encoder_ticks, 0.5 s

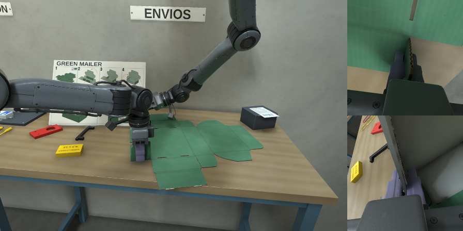R joints 30 39 -81 68 -11 34 61, 433 -107 65, 23 89 -39, 77 -41 -49, 11. L joints -5 13 -73 95 13 -80 -40, 135 -39 18, 2 -1 -100, -98 19 -2, 8. Torso joints 689. Base. Camera -491 109 435, 85 -36 -38, -38 -92 3
2393,2496,1128,2826,1928,2435,2745,11,1989,2196,1212,3125,2201,1139,1589,8,689,0,0,2048

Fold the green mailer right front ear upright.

2370,2504,1152,2851,1962,2381,2756,0,1984,2178,1206,3109,2215,1131,1611,0,689,0,0,2048
